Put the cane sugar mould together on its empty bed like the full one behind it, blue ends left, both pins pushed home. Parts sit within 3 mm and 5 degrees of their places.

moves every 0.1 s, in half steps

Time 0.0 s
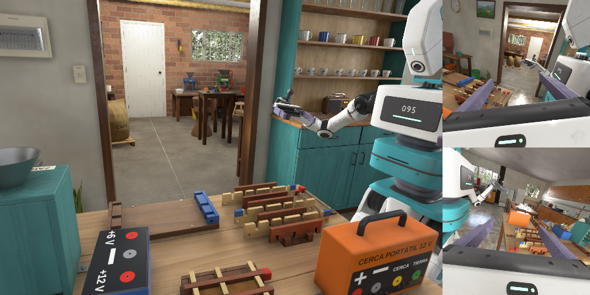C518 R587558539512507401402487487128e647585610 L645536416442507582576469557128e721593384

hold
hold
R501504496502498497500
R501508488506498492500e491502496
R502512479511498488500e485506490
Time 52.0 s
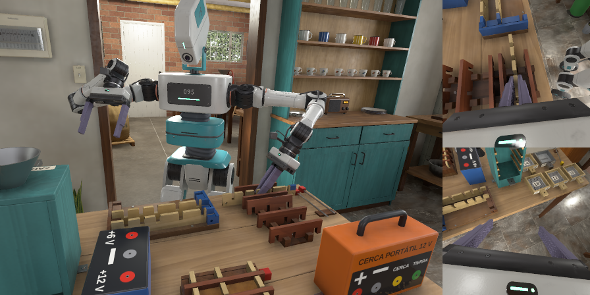C518 R394567478488582444402500521128e346550547 L536614466448584482468500595010e603540544

hold
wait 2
L500480500
L500458500
L500434500
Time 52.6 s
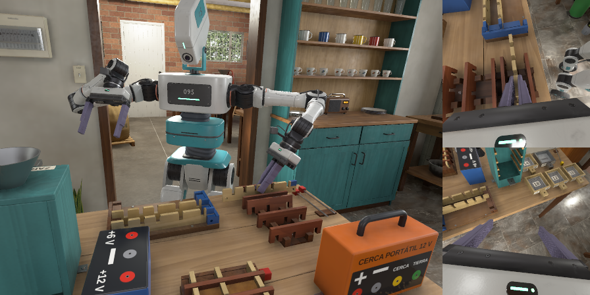C518 R394567478488582444402500521128e346550547 L536608466448584482467500595010e604539545

L493420500
L464430493
L431450485
L408474479499500502500
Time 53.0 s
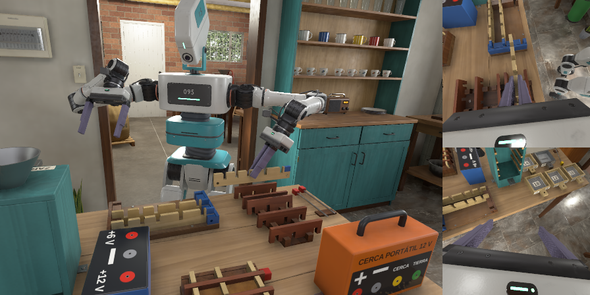C518 R394567478488582444402500521128e346550547 L526594464448584482467500595010e603540541

L399492478e475516430
L395498478e466512424
L396498476498500503500
L396500479
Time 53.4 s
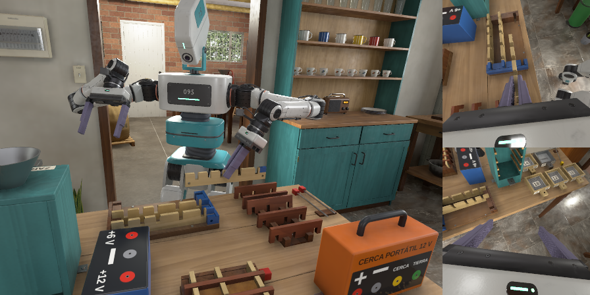C518 R394567478488582444402500521128e346551547 L503594459447583482468500595010e595543524

L396500479501500503500
L397498477
L397498477498500503500
L396500479
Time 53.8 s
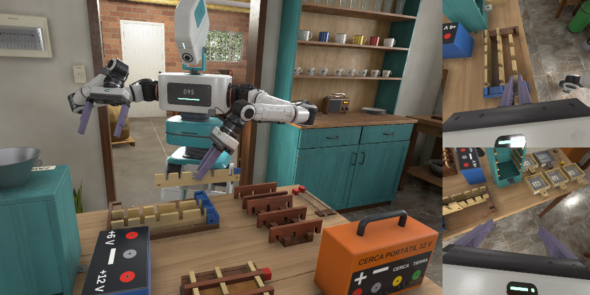C518 R394567478488582444402500521128e346550547 L479594454446582482468500595010e581547508

L396500479e426502441
L397498477499498502500e425496447
L402500478498498503500
L416516482
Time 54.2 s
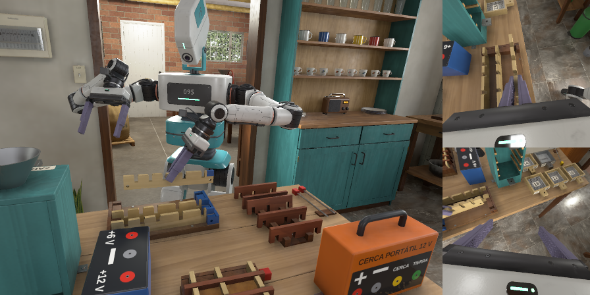C518 R394567478488582444402500521128e346550547 L457595449445581481467500594010e563547495

L434534487
L464540493
L489536498
L500520500
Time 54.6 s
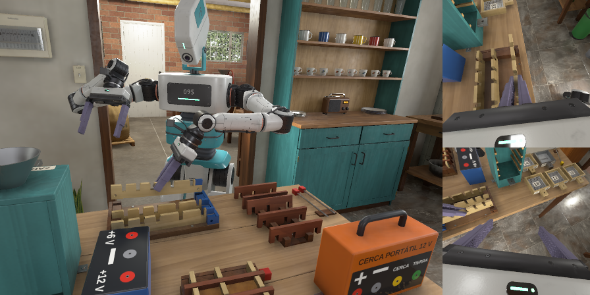C518 R394567478488582444402500521128e346550547 L450603448445581481467500594010e555551492

hold
hold
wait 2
L502508501
L502516501500502500500
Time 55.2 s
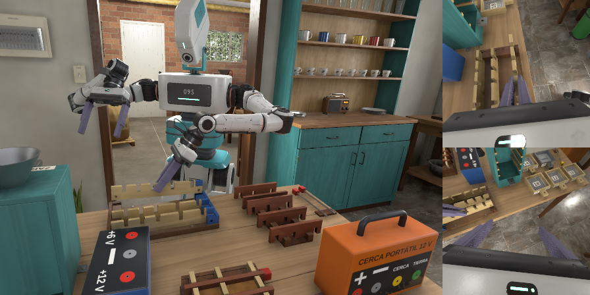C518 R394567478488582444402500521128e346551547 L450603448445581480467500594010e555552492

L502516501
L503512499
L504510501
L504508501
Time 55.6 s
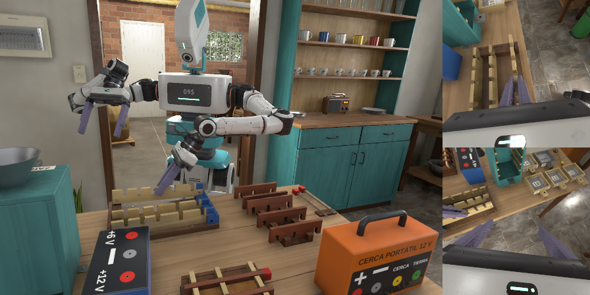C518 R394567478488582444402500521128e346551547 L450606448445581481467500594010e556553493

L503508499499500497500
L503512499502500494500
L500518500
L501520498501500496500
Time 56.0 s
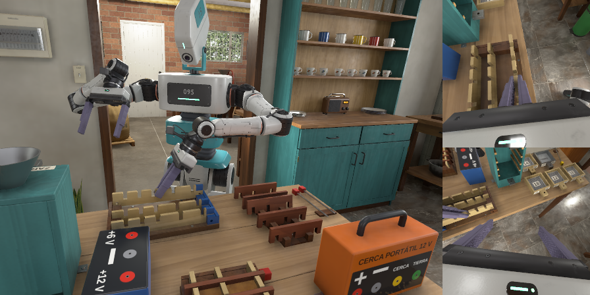C518 R394567478488582444402500521128e346551547 L450609448447583482467500595010e554553492

L501520498
L501520498
L501514498
L501508498
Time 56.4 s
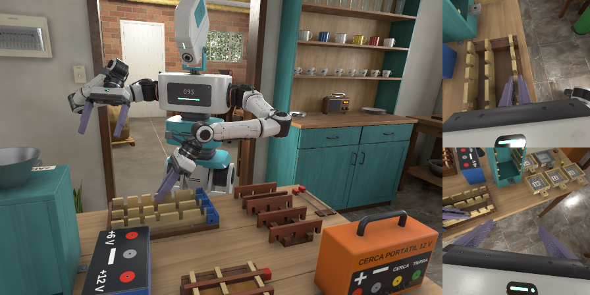C518 R394567478488582444402500521128e346551547 L450612448447583482467500595010e554555492

hold
hold
L500500500500500500500
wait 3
L500500500500500500514
hold
hold
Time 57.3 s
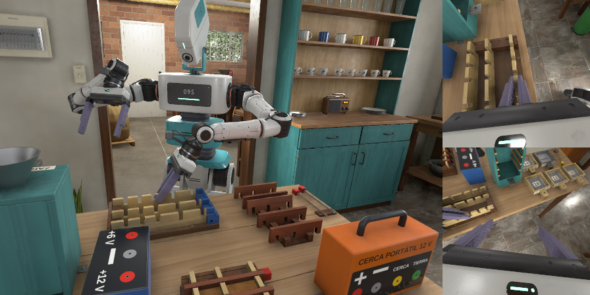C518 R394567478488582444402500521128e346551547 L450612448447583482467500594010e554555492

hold
hold
hold
L502494501
L506478502501500498500
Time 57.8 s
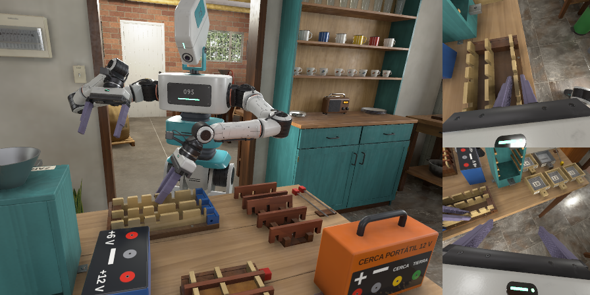C518 R394567478488582444402500521128e346551547 L450612448447583482467500594024e554555492

L516458501
L529440503
L548438496
L572458483
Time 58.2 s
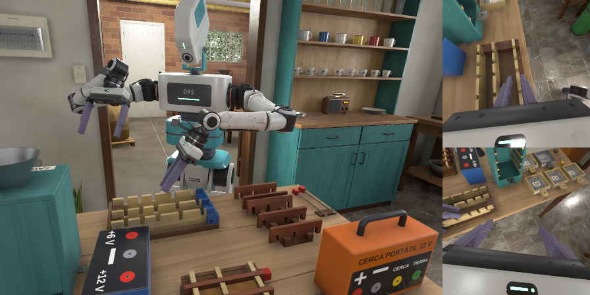C518 R394567478488582444402500521128e346551547 L457600448448583482467500594024e560550494

L589478471
L597492466499500502500
L598498465
L599498463
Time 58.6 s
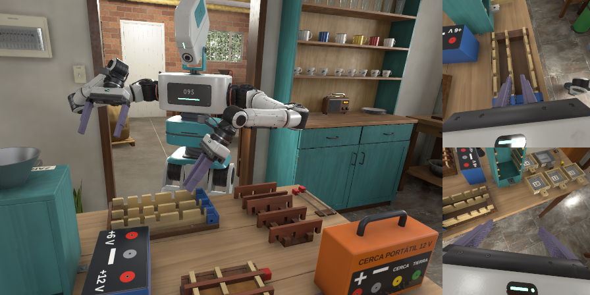C518 R394567478488582444402500521128e346551547 L478597441447583481467501594024e572549501

L599498463
L598498465
L598498465500500500500
L598498462
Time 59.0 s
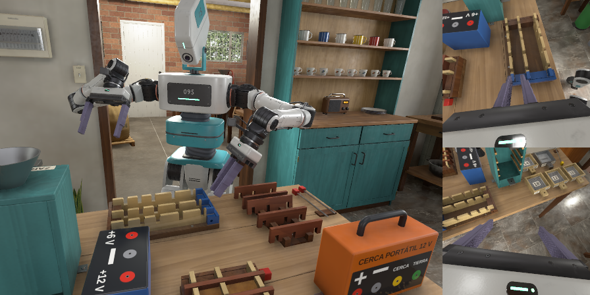C518 R394567478488582444402500521128e346551547 L500597433447582481467500594024e580548507

L599500463500500500500
L598498465
L598498465499500502500e507492504
L598498462e499488497
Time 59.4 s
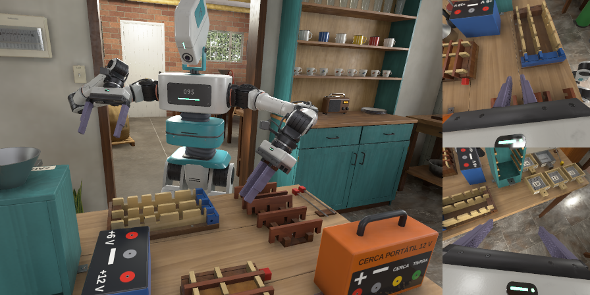C518 R394567478488582444402500521128e346550547 L523596425446582481468500595024e582548509

L598498462
L597498464
L594502464
L584510468
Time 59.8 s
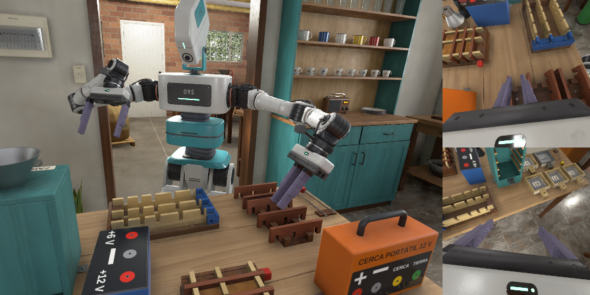C518 R394567478488582444402500521128e346551547 L544596417445581481468500595024e578546505

L564520476
L535528487498498499500
L513528494
L505518496
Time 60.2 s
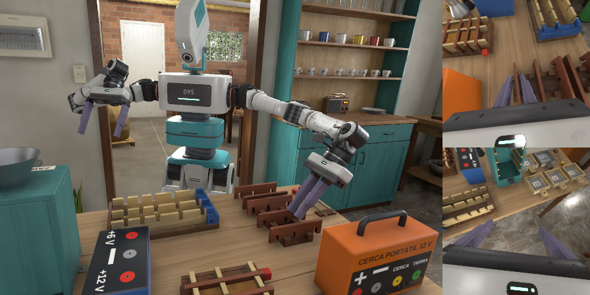C518 R394567478488582444402500521128e346551547 L553601414445581481467500594024e572546500

hold
hold
hold
hold
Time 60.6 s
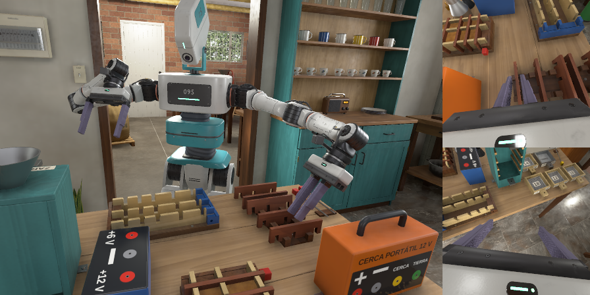C518 R394567478488582444402500521128e346551547 L553602414445581480467501594024e571546500

L492512497
L483524493
L475536491
L471542490
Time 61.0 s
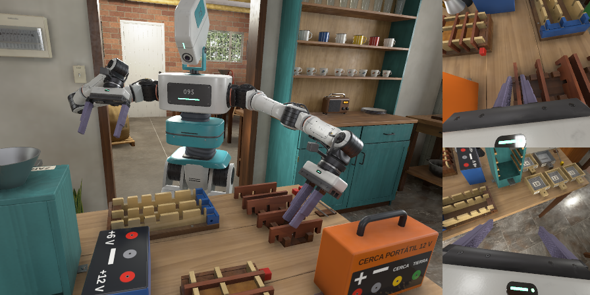C518 R394567478488582444402500521128e346551547 L549608412445581480467501594024e569548499

L475536491
L483528493501500498500
L491514496
hold
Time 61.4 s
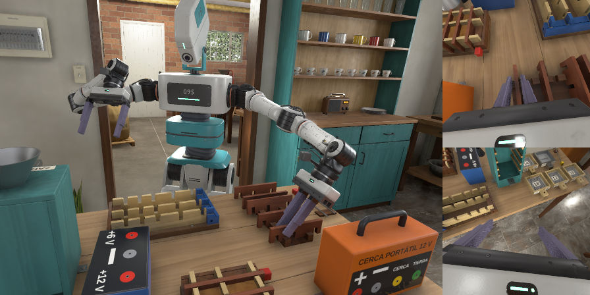C518 R394567478488582444402500521128e346551547 L546613411446582481467500594024e565551497

hold
L500500500500500500477
L500500500
hold
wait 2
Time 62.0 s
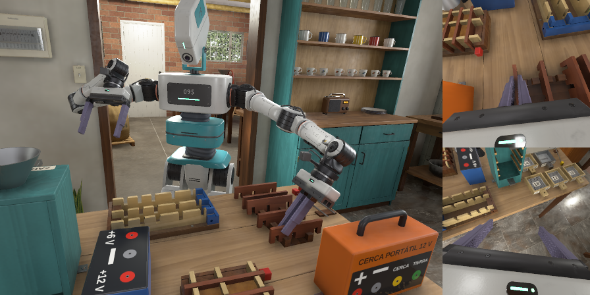C518 R394567478488582444402500521128e346551547 L546613411446582481467500594010e565551497

hold
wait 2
L500480500
L500456500
L500432500
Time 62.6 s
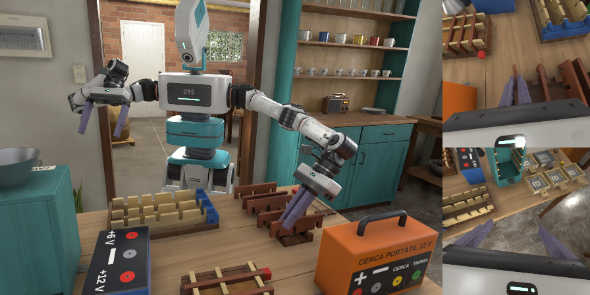C518 R394567478488582444402500521128e346551547 L546606411446582481467500594010e567549497

L496420499500498500500
L477434502500490500500
L459458504500480500500
L445474504499472502500
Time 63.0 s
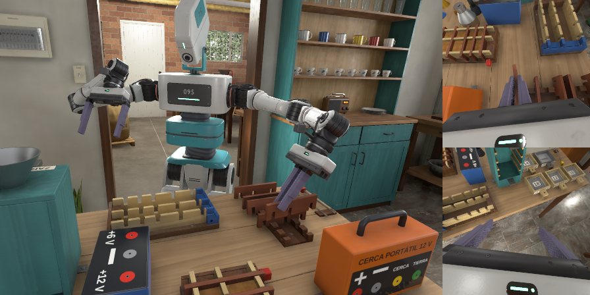C518 R394567478488582444402500521128e346551547 L540593411449582475457501590010e575545502

L432488505499468502500
L423498506501464503500
L422500508501462503500
L423500506502462501500
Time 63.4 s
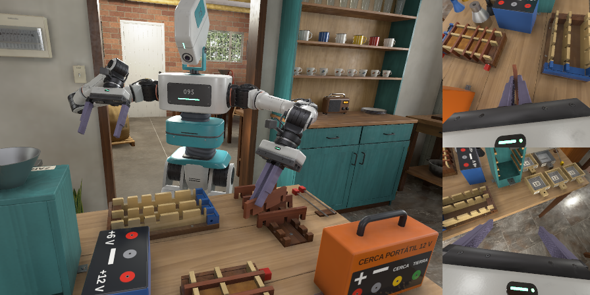C518 R394567478488582444402500521128e346551547 L523593412458582461433501574010e581545507

L423498506502464501500
L422498508501464503500
L425498508499462502500
L425498508500462500500
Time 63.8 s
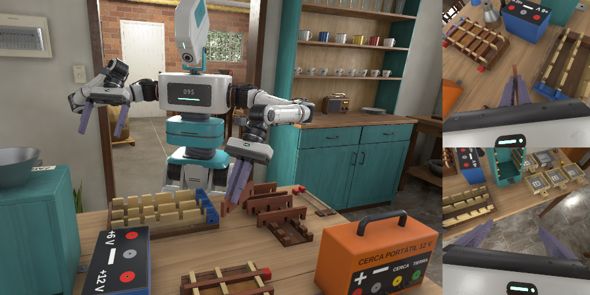C518 R394567478488582444402500521128e346551547 L506593414470582451415501553010e578544504

L425500508502462501500
L428502507502462501500e445492463
L430500508500462500500e431490459
L427498509500462500500e421494459
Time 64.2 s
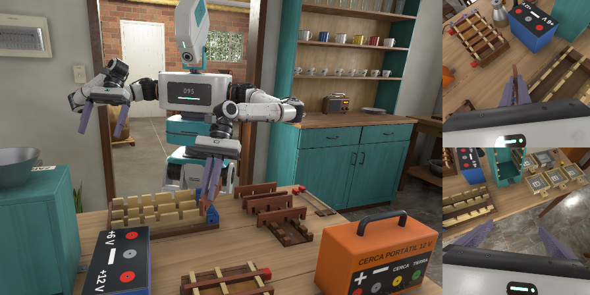C518 R394567478488582444402500521128e346550547 L490593416485582444404500527010e565543496

L426500510500462500500e415494462
L427500511500462500500
L428500510500462500500
L427500511500462500500
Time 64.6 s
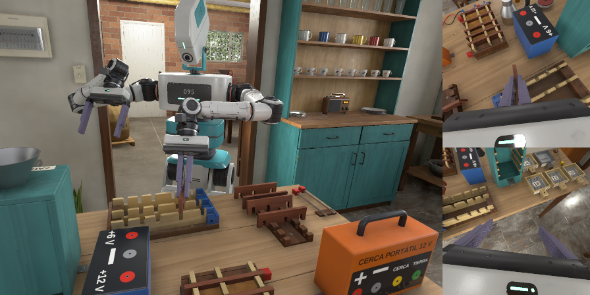C518 R394567478488582444402500521128e346550547 L473593418502582443400500497010e544542488

L427500511499462502500
L430502511499464502500
L437506511500468500500
L450514510498476499500
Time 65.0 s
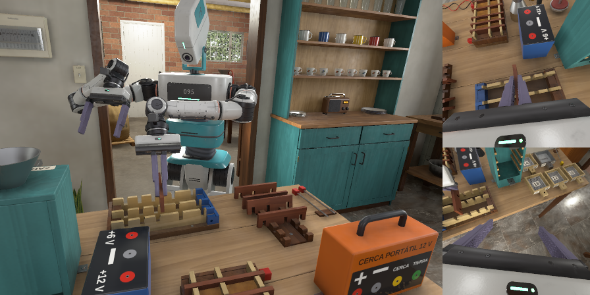C518 R394567478488582444402500521128e346550547 L459594420517582445404500471010e519541487

L472526505498486499500
L489528502499494502500
L497516501
hold
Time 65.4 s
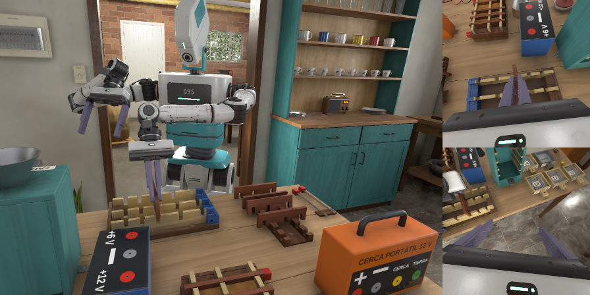C518 R394567477488582444402500521128e346550547 L456598421519581445406500467010e512544488

hold
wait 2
L500506500
L501514498503500499500
L501518498
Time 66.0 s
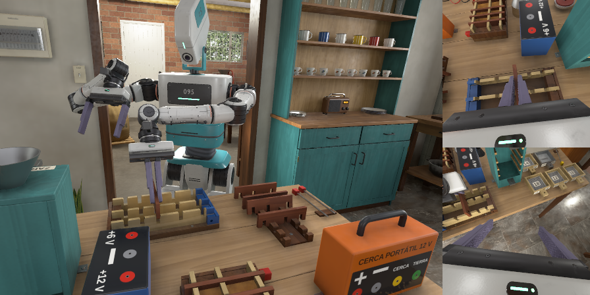C518 R394567478488582444402500521128e346550547 L456600421519582446406500467010e512544488

L500518500
L500520500
L500520500
L500520500
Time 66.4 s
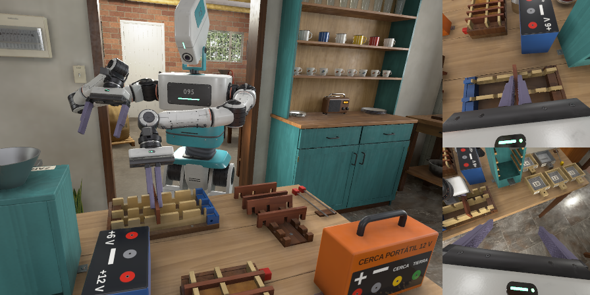C518 R394567478488582444402500521128e346550547 L456604421519582446406500467010e512546489

L500518500
L499520502
L499522502
L500520500
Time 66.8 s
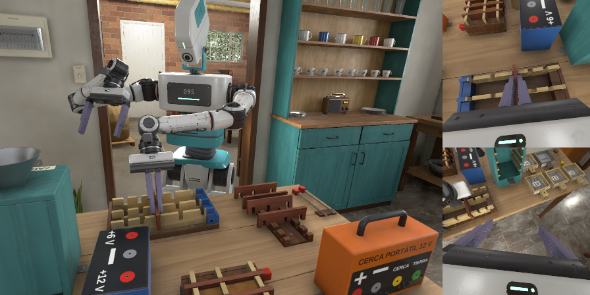C518 R394567478488582444402500521128e346550547 L456609421519582446406500467010e511549489

L500514500
L500508500
L500506500
hold
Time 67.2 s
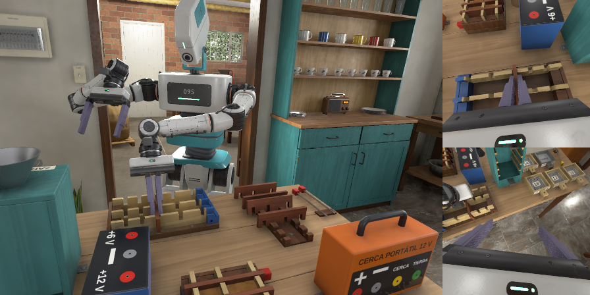C518 R394567478488582444402500521128e346550547 L456611421519582446406500467010e511550489

hold
L502502501500500500514
hold
hold
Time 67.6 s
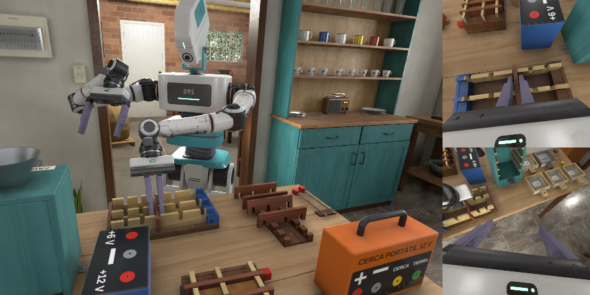C518 R394567478488582444402500521128e346550547 L456611421519582446406500467024e511550489

hold
hold
hold
L499490502
L497472508
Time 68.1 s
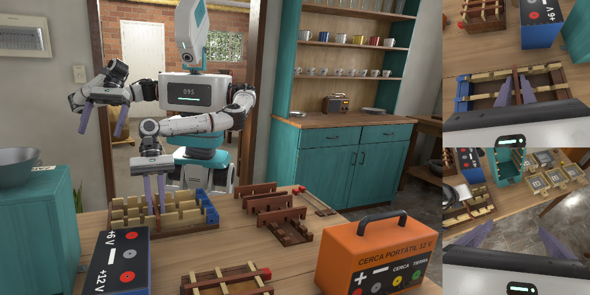C518 R394567477488582444402500521128e346550547 L456610421519582446406500467024e512550489

L497450515500502500500
L502432523500506500500
L519438525502514501500
L546464521502526501500
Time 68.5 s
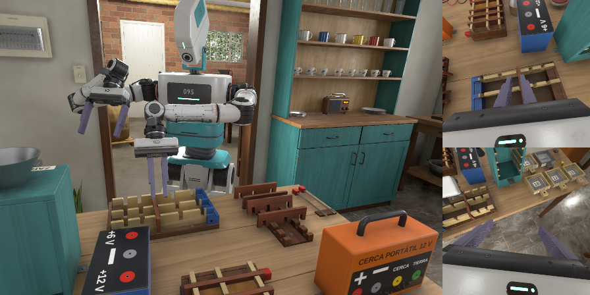C518 R394567478488582444402500521128e346550547 L459597426514582444403500475024e518544487

L564488519503534499500
L570498518503536499500
L570500518501536498500
L568500517501536498500
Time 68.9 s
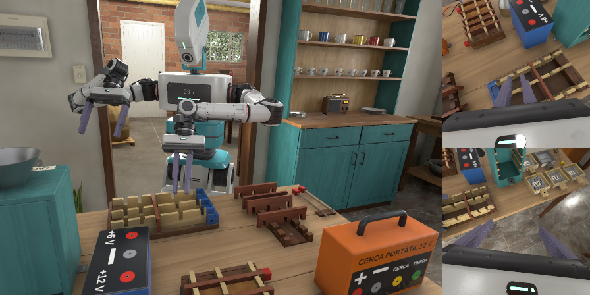C518 R394567478488582444402500521128e346550547 L474596430499582443400500503024e545543488

L567500518503536499500
L567500518503536499500
L569500520503536499500
L570500518503536499500
